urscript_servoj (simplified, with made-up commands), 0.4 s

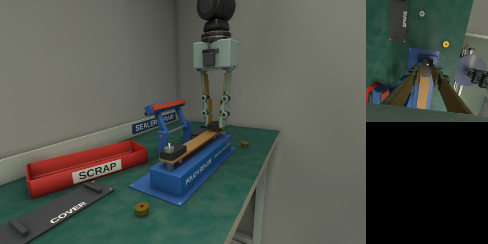R joints 15 38 121 0 21 -105, 650 -170 113, -1 0 -100, -100 0 1, 33. Torso joints 166. Camera 404 424 257, 52 -82 -23, -85 -53 -3
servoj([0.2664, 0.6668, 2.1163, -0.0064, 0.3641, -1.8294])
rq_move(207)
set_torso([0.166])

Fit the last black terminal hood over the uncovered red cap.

servoj([0.2664, 0.6787, 2.1206, -0.0071, 0.3441, -1.8288])
rq_move(255)
